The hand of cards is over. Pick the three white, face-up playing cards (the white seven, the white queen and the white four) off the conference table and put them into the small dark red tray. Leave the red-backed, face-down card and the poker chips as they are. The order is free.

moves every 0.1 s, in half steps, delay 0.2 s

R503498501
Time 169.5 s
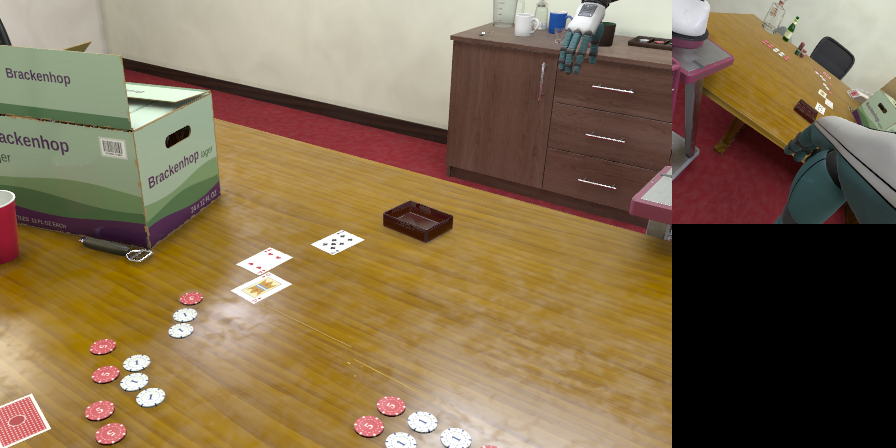C526 R646601667500600500437500422096t515488623i521606624m504606625r487607622e667508607

hold
R502498499i501500500r500489501
Ri502500500m501500500r500458494
Ri502500500m502500500r502437467
Rm502500500r503450448
Rr502478458
Rr501496479
Rr500499493
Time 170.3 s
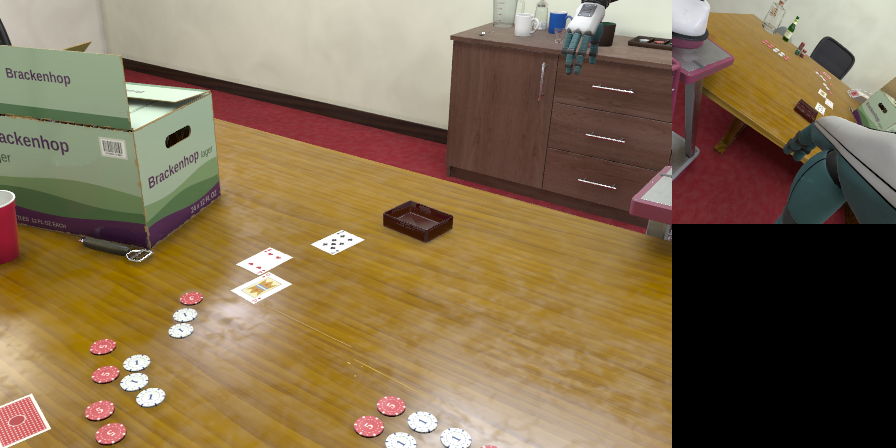C526 R646601667500600500437500422096t515488623i523606624m506606625r490540581e667508606

Rt500501500i501499500m500499500r500500495
R474504493504504494500t500512501i500485501m500488500r500501496
R430516479507512483500i500485501
R401522466510518475500t500514501i500487500m500488500
R397524461514520473500t500512500i500489500m500488500
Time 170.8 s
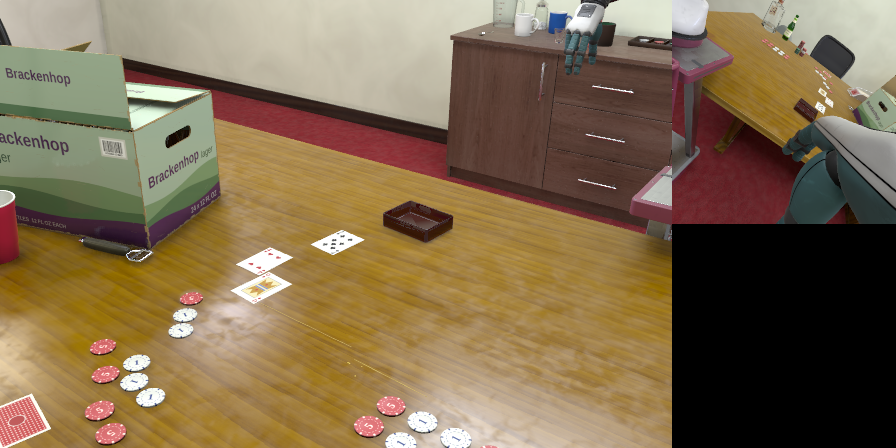C526 R642602666504600502436504424088t515495624i523596626m506599625r490540566e663507604

R394522456517522476500t500513500i500488500m500488500
R399522453517524480500t500513500i500488500m500488500
R401520448521524483500t500512500i500488500m500488500
R405518446522524487500t500510500i500489500m500488500
R401516439524526490500t500509500i500495500m500489500
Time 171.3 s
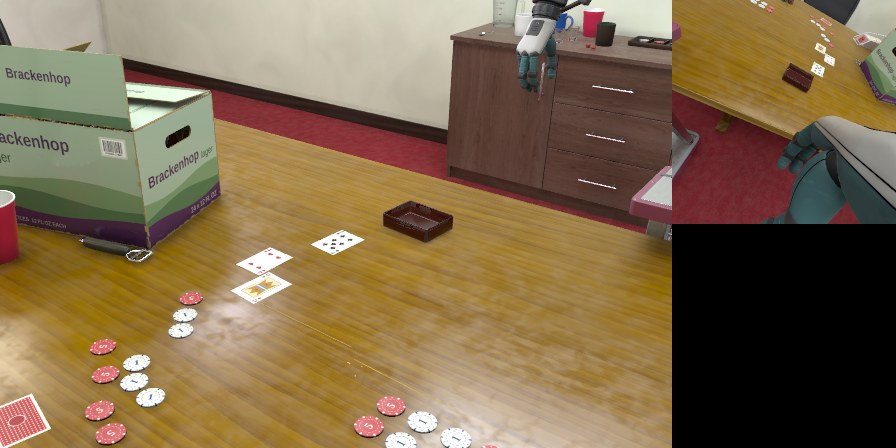C526 R615609655527596512425529440050t515514624i523577625m506581625r490540566e647503591

R405516437526528494500t500504500i500496500m500495500
R408516434528528498500t500503500m500496500
R409514433528528502500t500501500i500499500m500499500
R415512435528526507500t500506499i500497499m500496499r500500499
R413510431528524513500t500501500i500499500m500499500r500499500
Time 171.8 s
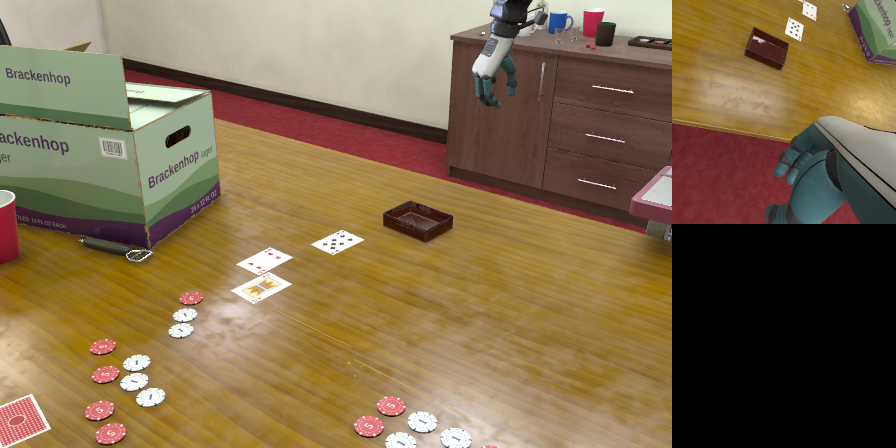C526 R589614639539589525416545469029t515524625i523568625m506568626r490540566e635499573

R417506429527522518500t500505499i500497499m500497499r500500499
R419504430525520524500t500499500i500501500m500501500r500500501
R422502431524516526500
R421502429521512530500
R419500426518510533500
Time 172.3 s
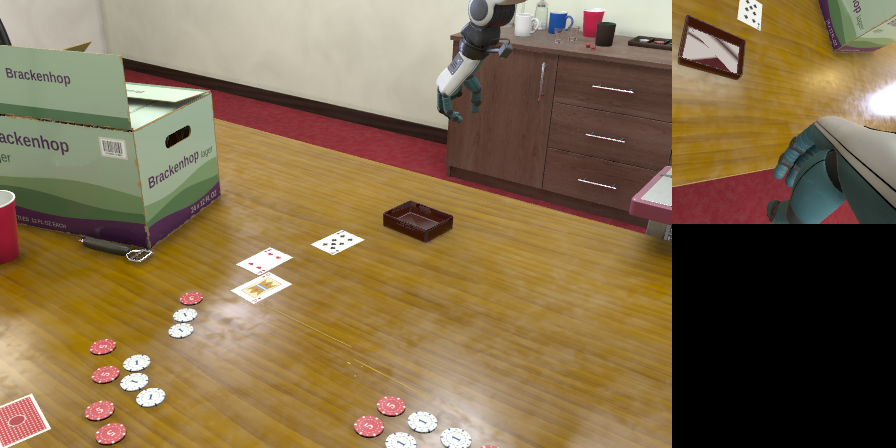C526 R566617621532586538407536498024t515527624i523566625m506566625r490540566e626499553

R419500426516506537500
R424500426511500537500
R423500424508496539500
R427502424503492538500
R429506423500488536500
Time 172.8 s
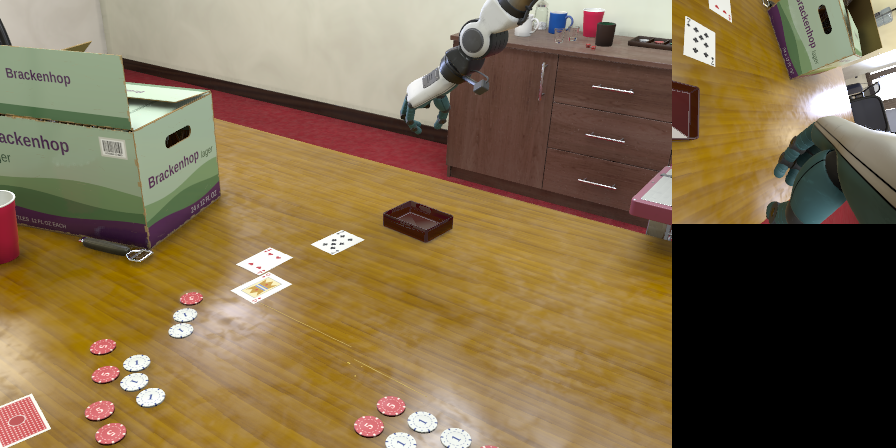C526 R543618602507587549400504507026t515526624i523567625m506567625r490540566e621501540

R433512422494484534500e478518537
R434518419492480533500e471524545
R441524424488478530500
R445532424485474528500
R452540428478472524500
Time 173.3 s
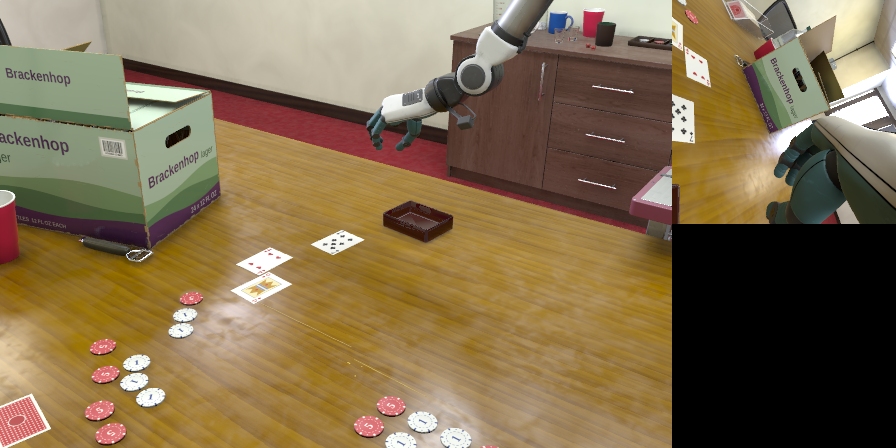C526 R523622580474585545404473494026t515526624i523567625m506567625r490540566e615506548

R458544436477472520500
R467548447475474517500
R474550457472474516500
R481550469469474515500
R485546483469476515500
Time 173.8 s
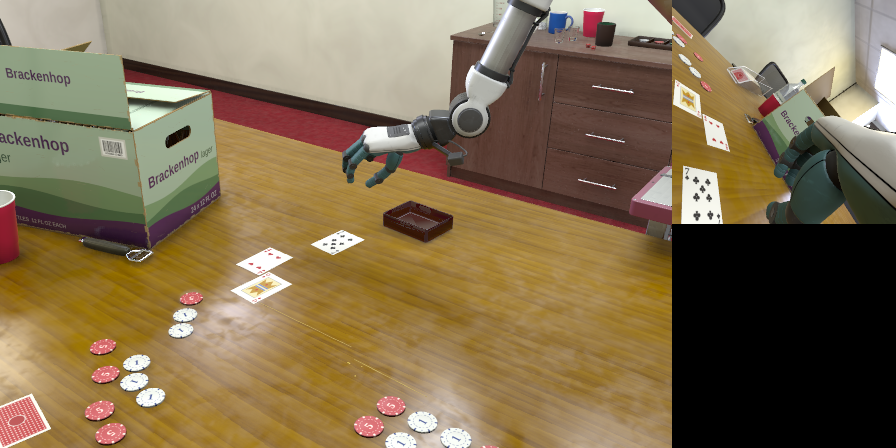C526 R510633561450584518414453480026t515526624i523567625m506567625r490540566e604520563

R488540495469480515500
R494534505471484514500
R498522510478488511500
hold
hold
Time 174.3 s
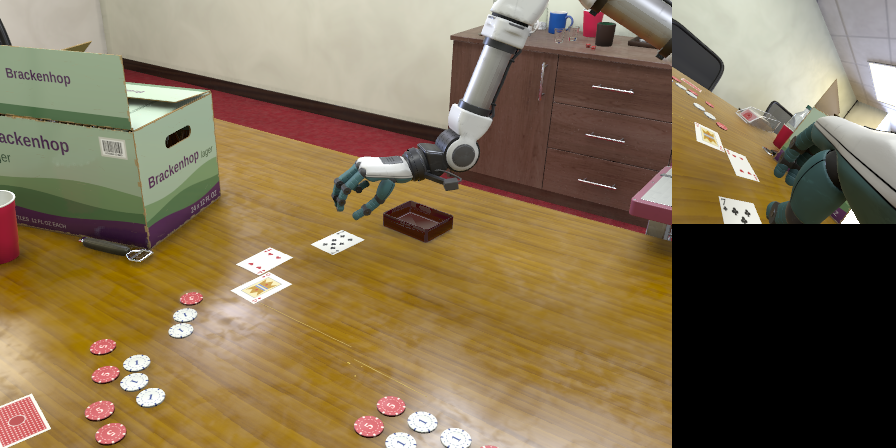C526 R505645557439578486425437481026t515526624i523567625m506567625r490540566e599537581

hold
hold
hold
R503496501
R505494502
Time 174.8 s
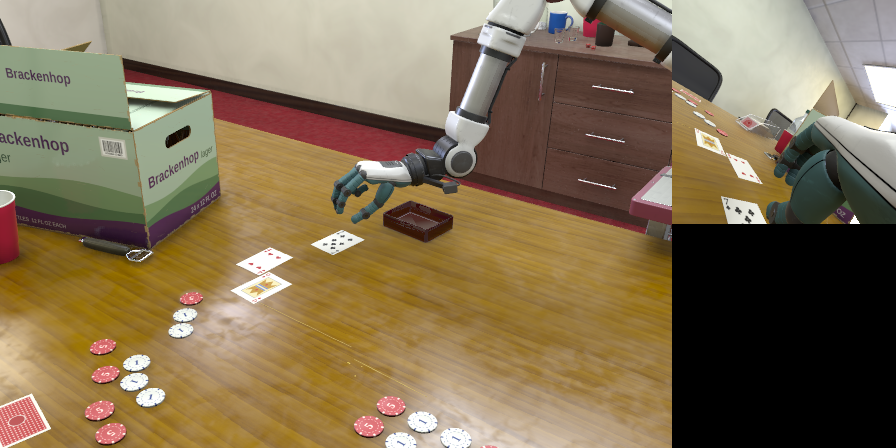C526 R505645557438577484426436481026t515526624i523567625m506567625r490540566e599538582

hold
R503494501
hold
hold
R485512496
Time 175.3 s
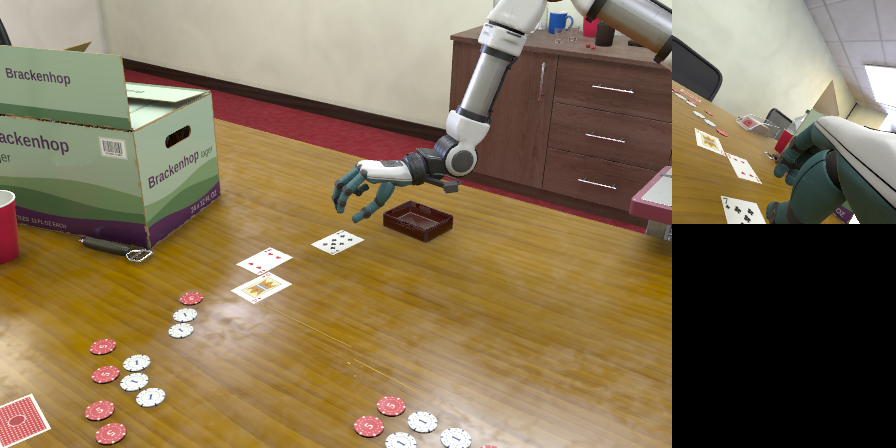C526 R506645557438577484426436481026t515526624i523567625m506567625r490540566e599538582

R469528491
R463538487
R465532488e475548499
R479528493
R495520503
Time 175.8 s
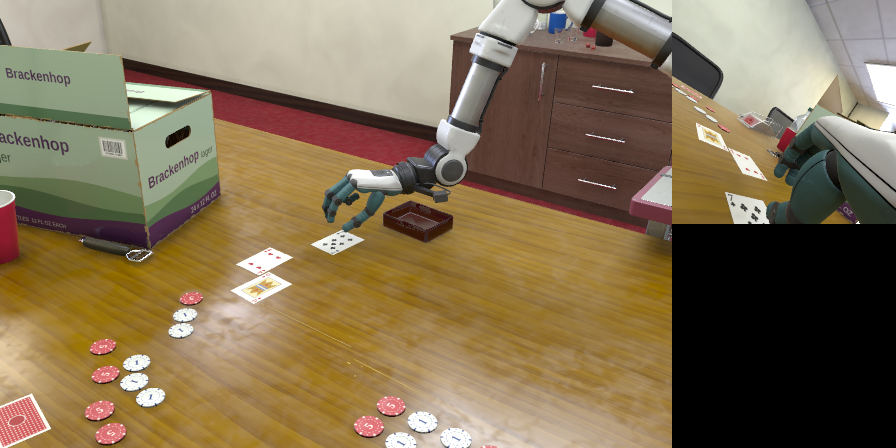C526 R499651555438577484426436481026t515526624i523567625m506567625r490540566e594546581

R502508526
R503500552500498500500
R506498577
R512498592501498502500t499497501
R520498601501496502500t499496501
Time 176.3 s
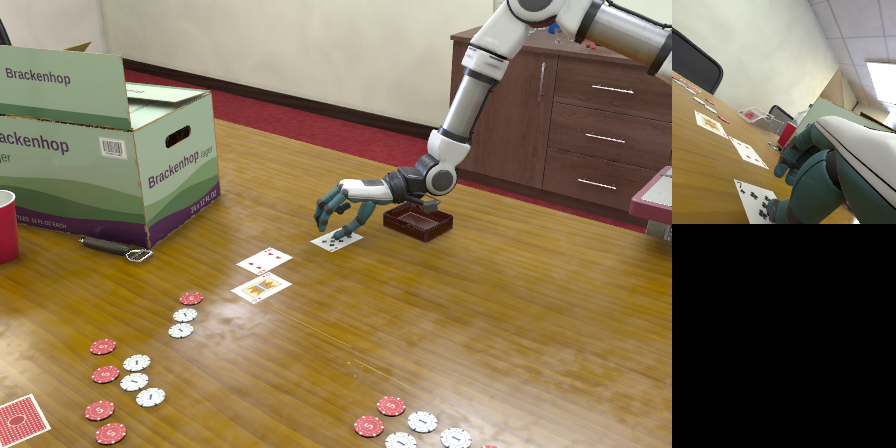C526 R497655562438577483426436480024t516529624i523567625m506567625r490540566e595550587

R528498604
R543498606500498500500t498495501
R554498598500496500500t498494501
R570498588
R582498578t498493501e547494551
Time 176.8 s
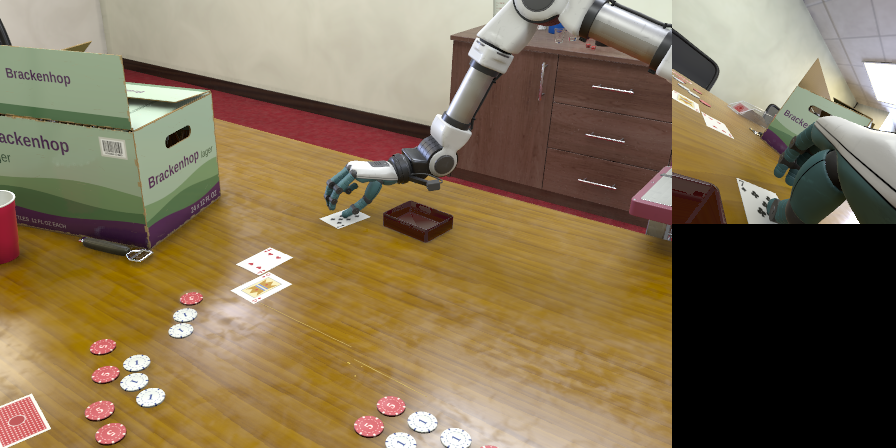C526 R504655589438577482427436478023t516529624i523567625m506567625r490540566e603551600

R594498561498496501500t499493502
R602498550t499492502
R609500536499496498500
R612500528t499492501
R612500519500496500500t499491501
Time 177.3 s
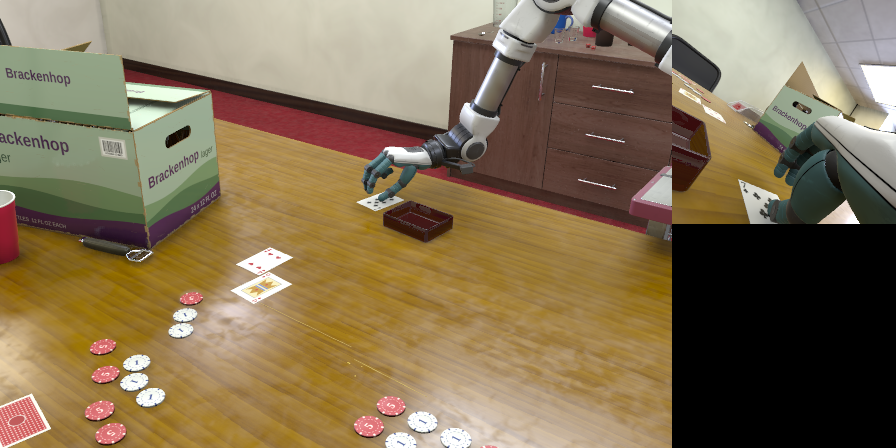C526 R527655606438576480428435476024t514529624i523567625m506567625r490540566e616547611

R615500513500496500500t500490501
R617500507500496500500
R614500506500496500500t500489501
R609500505t501489501e549492527
R597500502497496499500
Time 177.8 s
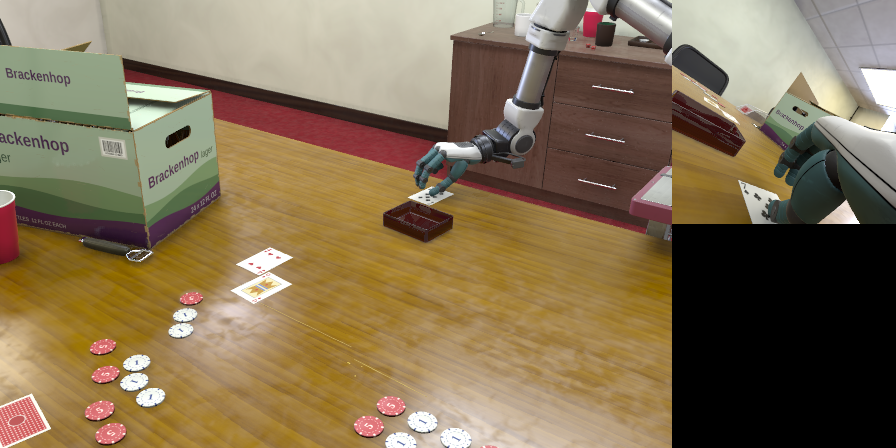C526 R556655611439576479428436474024t514528624i523567625m506567625r490540566e628541618

R581500503
R563502501t501489502
R536500500500498500500
hold
Rt501488502
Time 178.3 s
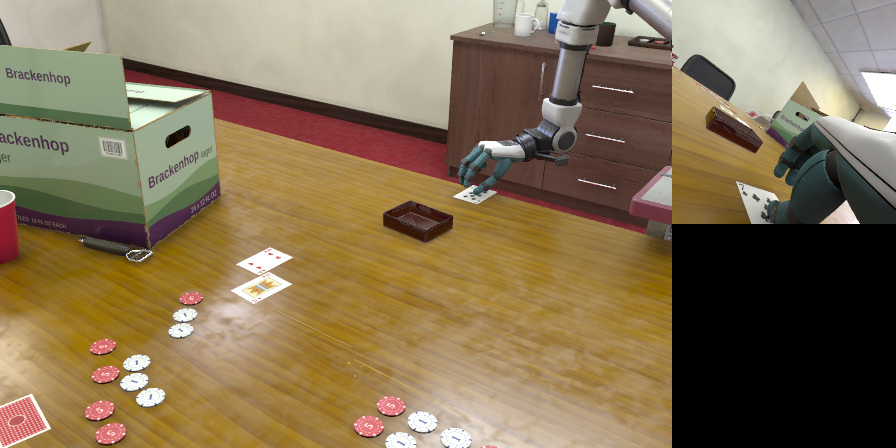C526 R577655611440576477428435473024t515528624i523567625m506567625r490540566e637540622

hold
R504502500
R511502508t501487501
R515500517
R510498511t499486501
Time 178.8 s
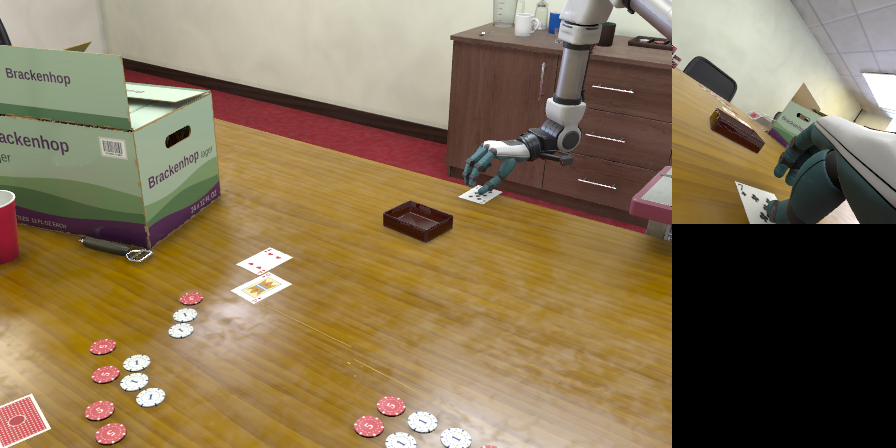C526 R578655612440576477429436473024t515528624i523567625m506567625r490540566e637540622

R497494499
R488486490t497487501
R481480485t497489501
R476476483
R478472486t499503500
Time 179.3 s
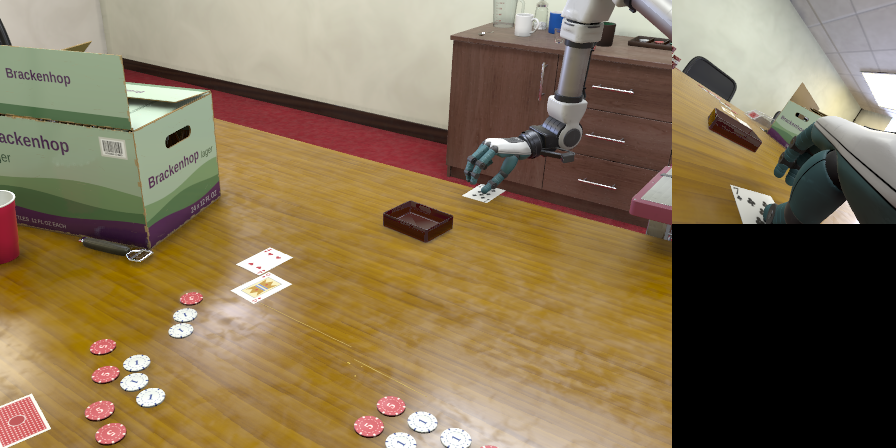C526 R578653613440577477428436473034t516518625i523567625m506567625r490540566e637538621

R501478502498494505500t500510499
R530490521495490512500t501511499
R552498539494486514500
R562500545493484512500
R568502549493484512500
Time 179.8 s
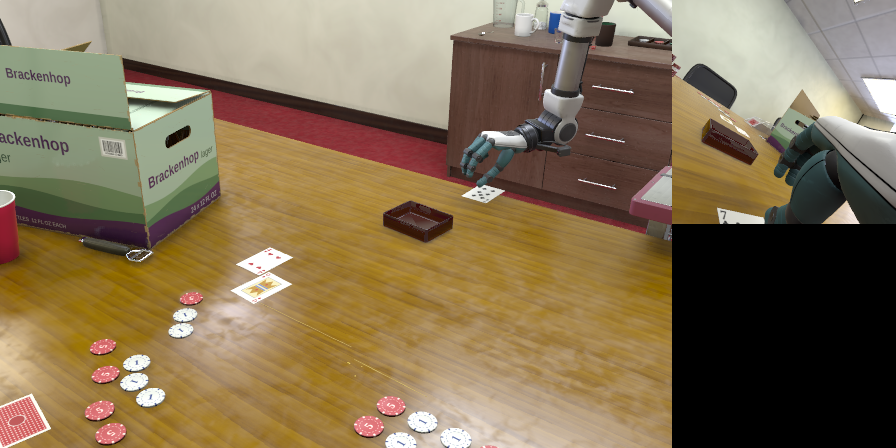C526 R578649613438573472433432471028t515524625i523567625m506567625r490540566e640539623

R565506546493486512500
R550520538493486512500
R536536527494486514500
R520544513493488512500e514576533
R505542502494490510500
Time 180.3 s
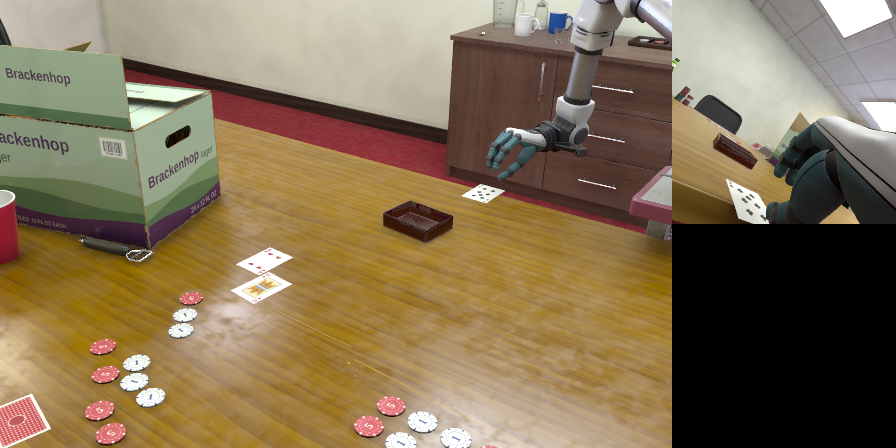C526 R593652624434563459446423467026t515526624i523567625m506567625r490540566e647553633

R489530492496494506500
R475516481499496503500
R471502476
R471496476
R482494486
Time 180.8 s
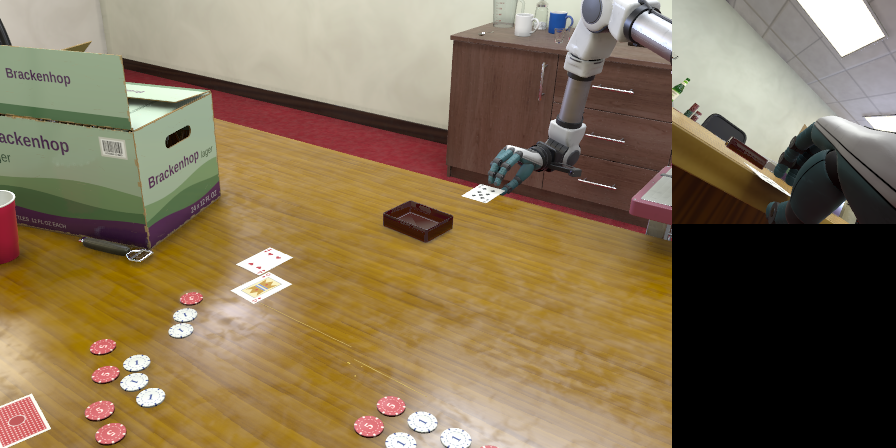C526 R591661623434557452453418466026t515526624i523567625m506567625r490540566e645563635

R494496496
hold
hold
R501492497t500504500i500497500m500496500
R499488498
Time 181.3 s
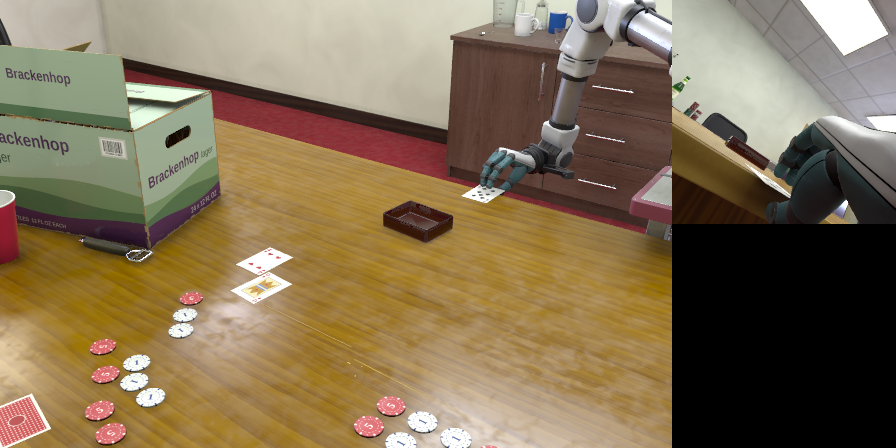C526 R588660620434558452453418466026t515526624i523567625m506567625r490540566e643562635

R499486498t500504500i500496500m500496500
R502484499t500504500i500496500m500496500
R502482499t500504500m500496500
R503480501t500504500i500496500m500496500
R502480499t500505500i500496500m500496500
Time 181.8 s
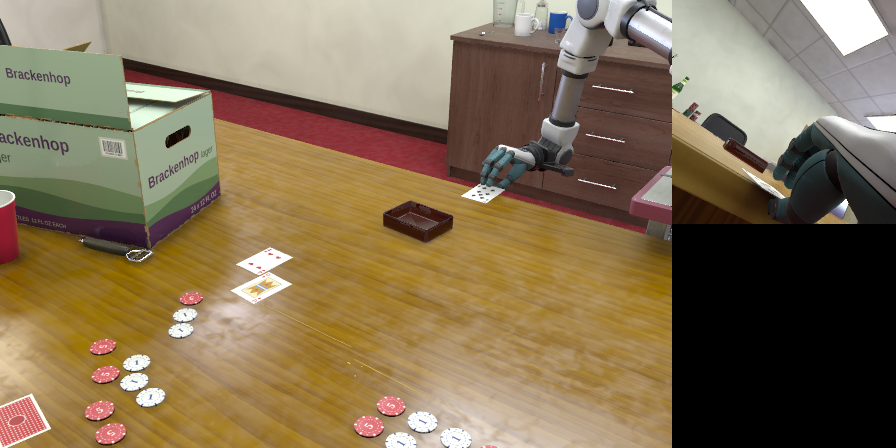C526 R587658620434558452453418466016t515531624i523562625m506562625r490540566e643559634

R502480499t500505500i500496500m500496500
R499482498t500505500i500496500m500495500
R499484498t500505500i500496500m500495500
R500484500t500505500i500496500m500495500
R500484500t500505500i500496500m500495500
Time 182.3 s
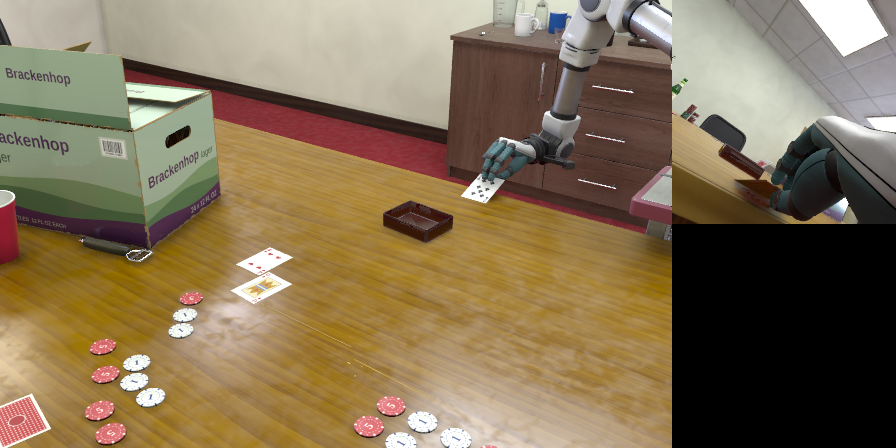C526 R587653619434558452453418466003t515538625i524556625m506555625r490540566e644555632

R502490499t500506500i500495500m500494500
Rt500507499i500494499m500493499
Rt500503499i500493499
Rt500507498i499497499m500495497
Rt500512496i498496498m499494496r500500497
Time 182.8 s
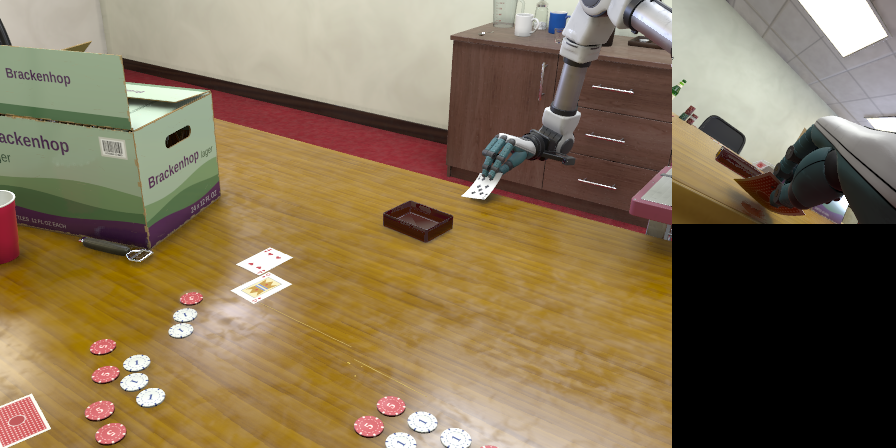C526 R587651619434558452453418466000t516539626i525552626m507552628r490540566e644554632

hold
Rr500500497
Rr500500497
R497486499r500500497
R490456498500502500500
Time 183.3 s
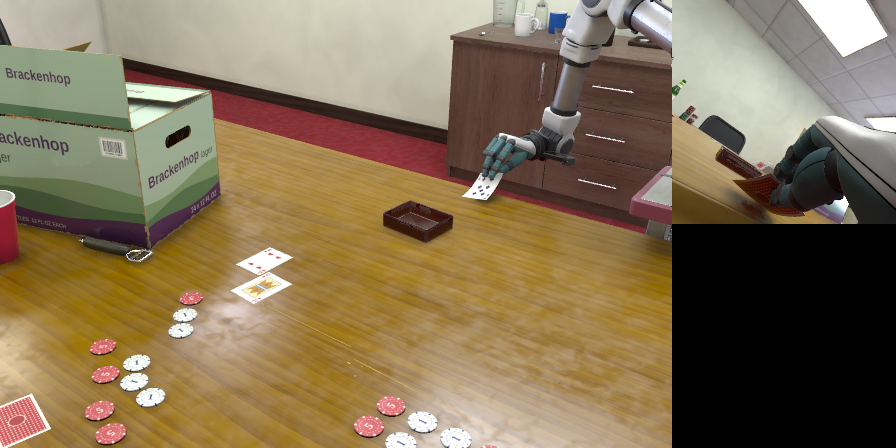C526 R587651619434558452453418466000t515540626i524552626m506552627r490540563e644554632

R474430497503508501500r500501498
R449424496503514501500
R425430492504518498500e489438463
R411444490504522498500r500501499
R402452486505526497500
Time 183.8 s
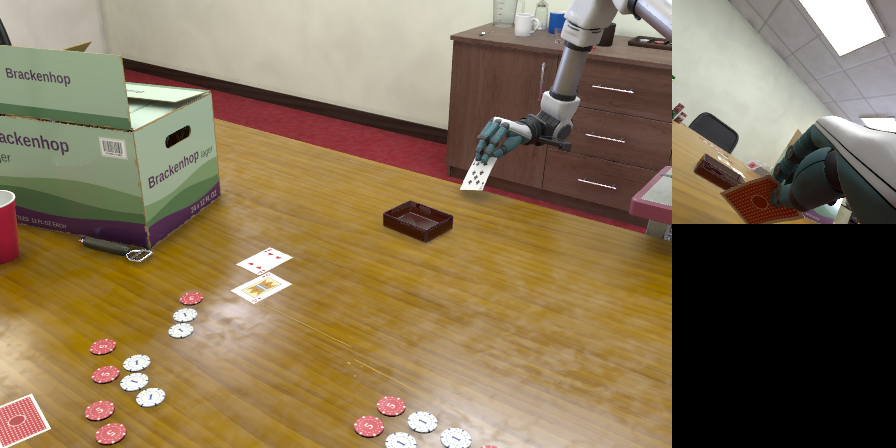C526 R578638619431558458451419468000t515540626i524552626m506552627r490541560e642540625

R400462482505528497500
R396470479505530497500
R397482477507534496500
R399488471507536496500
R408492467506538495500
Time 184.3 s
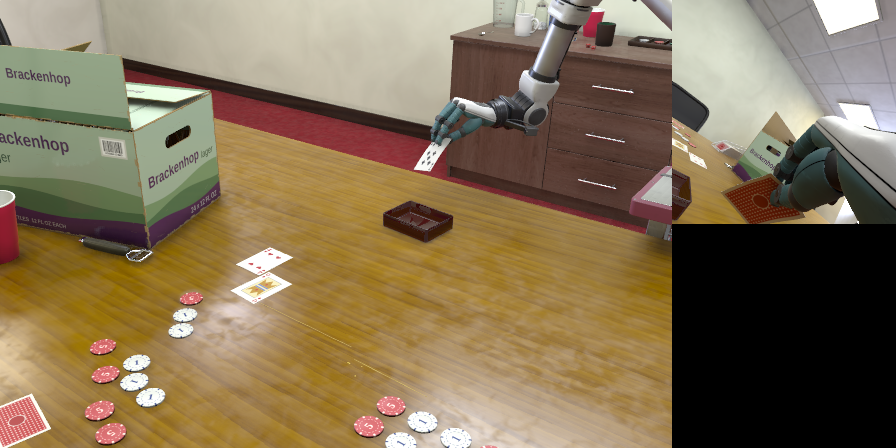C526 R550628615425562478442422478000t515540626i524552626m506552627r490542559e633530613

R414494464505540493500
R427496460505540493500
R441498456505538493500
R452498452505540493500
R466496452505540493500
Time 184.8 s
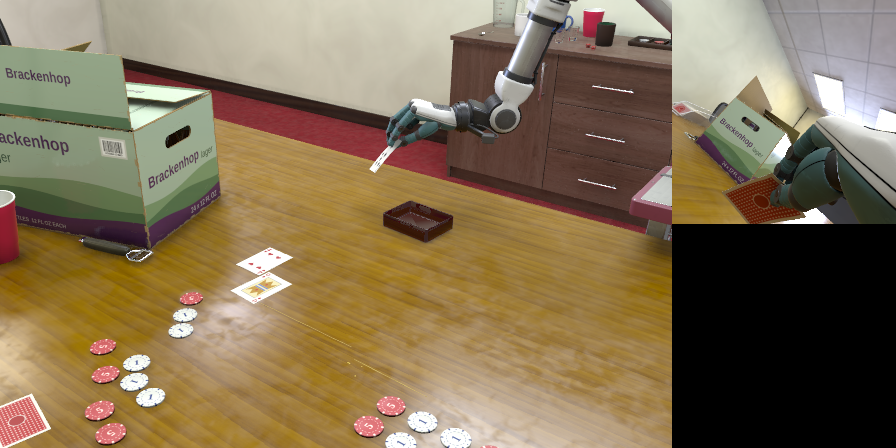C526 R527628606426567507433426496000t515540626i524552626m506552627r490542559e620526599

R478496446505540491500e457488430
R492496446505538491500
R503496443503538492500
R515496439503538492500
R529498437502540490500
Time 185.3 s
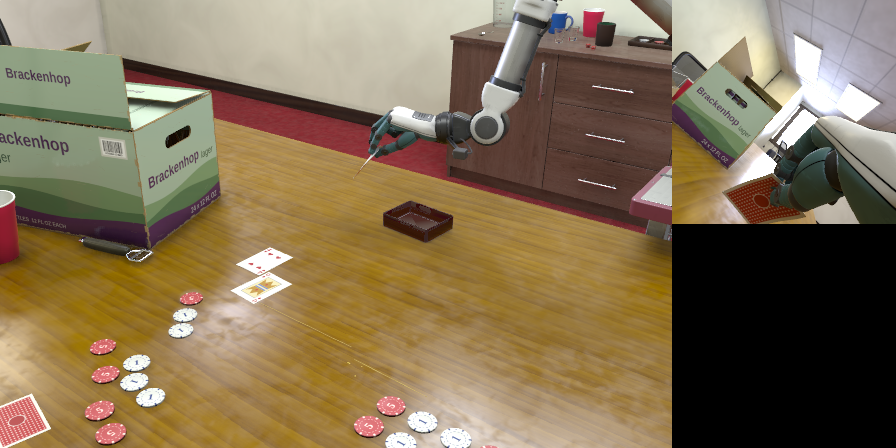C526 R520628594438571533430431518000t516540626i524552626m506552627r490542559e610522580

R542496435500540491500e478490433
R553496434500538491500e484492439
R563496429499538489500e485494438
R572496429500538491500e486496440
R578496431498536492500e488498444
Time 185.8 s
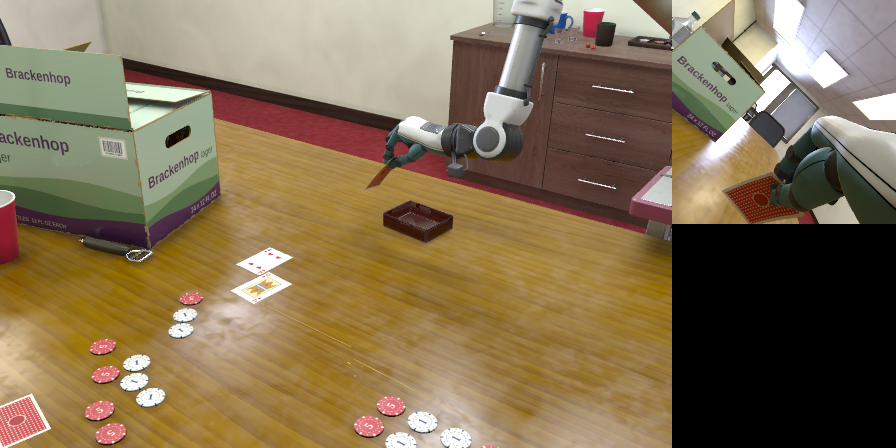C526 R531628577460576551435437542000t516540626i524552626m506552627r490542559e605519562

R575498439498532492500e491500453
R559496453499526494500e492500466
R532496478
hold
R503498501
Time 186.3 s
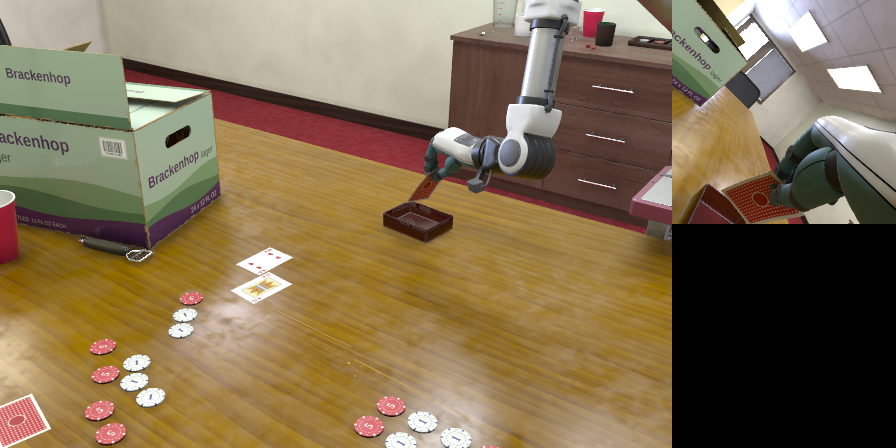C526 R549628562480578559445441559000t516540626i524552626m506551627r490542559e603518552

hold
R497502504
R486514513502498495500
R477528522505496491500
R471536527505494488500
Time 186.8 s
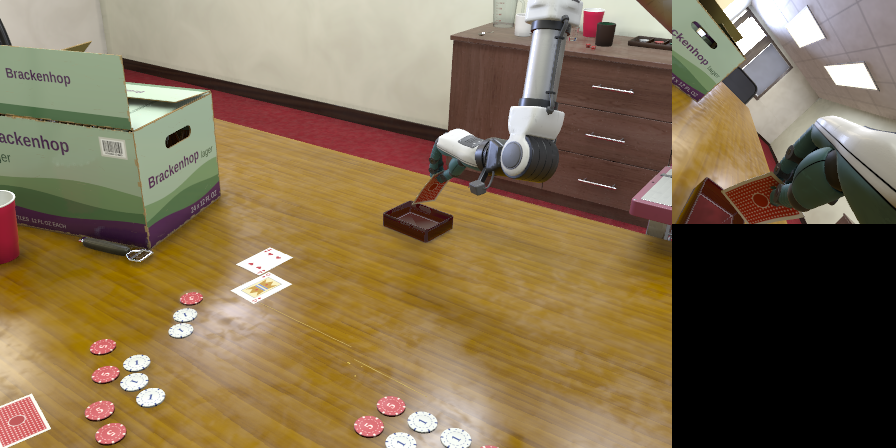C526 R548629563480578559445442559000t516540626i524552626m506551627r490542559e602519552

R469542528506494490500
R476538525504496494500e472540516
R486534516e478536515
R491528513e480530510
R495520507e484524503
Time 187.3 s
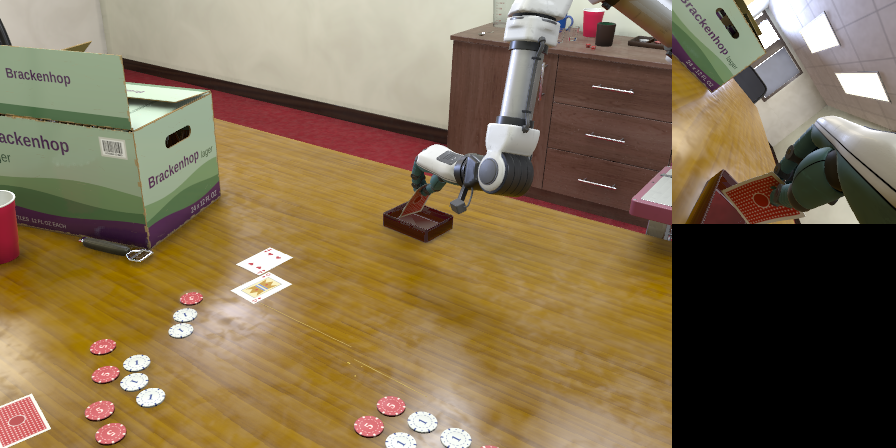C526 R541639569485577562438444555000t516540626i524552626m506552627r490542559e595529555

R499510503
hold
R502496499
hold
Rt500509497i499496499m500495497
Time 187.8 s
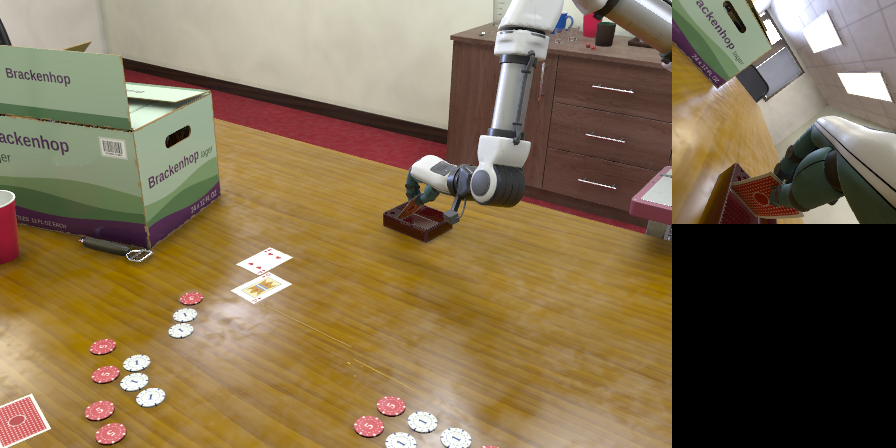C526 R540644571485577562438444555000t516540626i524552626m506552627r490542559e593532556

Rt499502499i500502500m500502499r500499503
Rt499491499i500512501m500511499r500499505
Rt499487499i500514500m500515499r500498507
R503496501t499487499i500513500m500513499
Ri499506499m500507500
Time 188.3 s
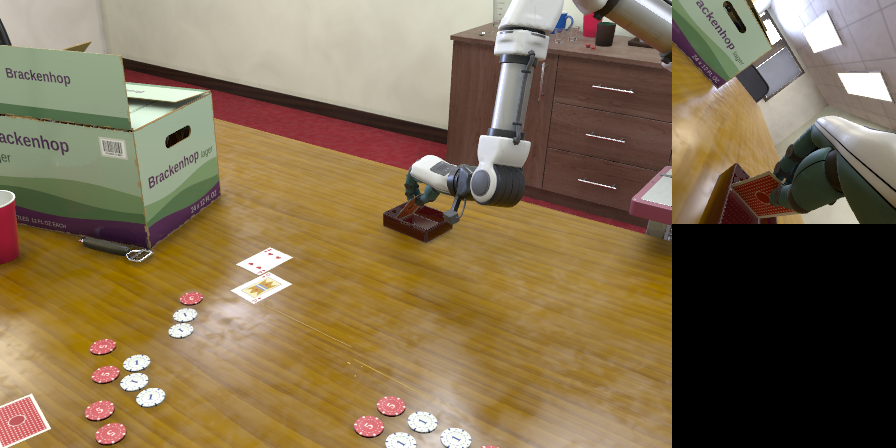C526 R540644571484577561438444555007t515537625i524559626m506558626r490541563e593532556

Rt500497500m500502500
hold
Ri500499500
R505496497
R510498493
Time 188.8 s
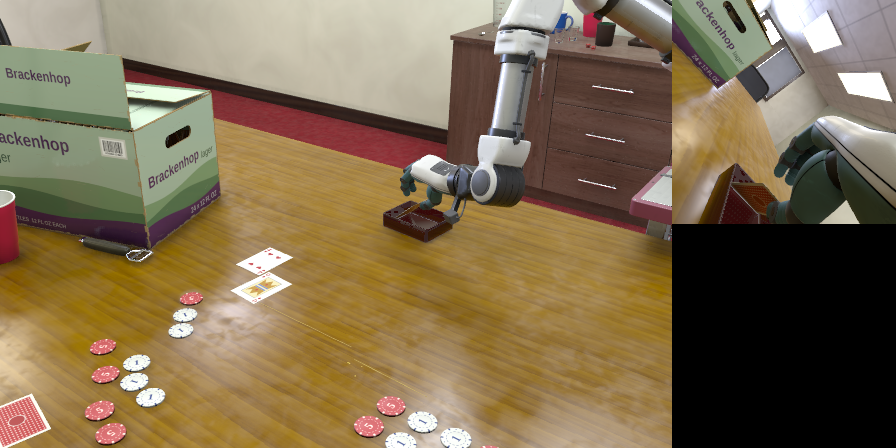C526 R540644571484577561438444555027t515526624i523568625m506567625r490540566e593532556

R515500486
R522500481
R526496476
R528482475
R523456480e522468494
